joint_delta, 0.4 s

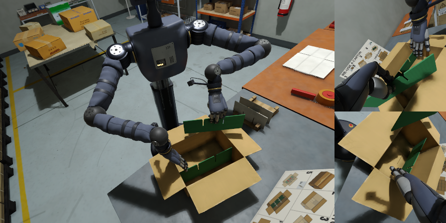R joints 65 37 -76 89 69 -80 -40, 544 -201 128, 9 -53 -84, 6 85 -53, 30, tips 56 104 75, 26 143 97, 5 153 102, -17 145 98, -40 123 85. L joints 74 44 -83 127 42 -75 66, 478 86 236, 5 -1 -100, -94 34 -5, 0, tips 15 -37 124, 23 -50 125, 6 -50 125, -10 -43 56, -22 -42 50. Torso joints 801. Base. Camera 925 -214 862, -69 14 -71, 34 93 -15

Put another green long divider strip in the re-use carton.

R500500500501500499501500t499500500i500500500m500500500l500500501 L504300491388444365640501t502484494i498508497m499508496r500500500l500500500 B500500500
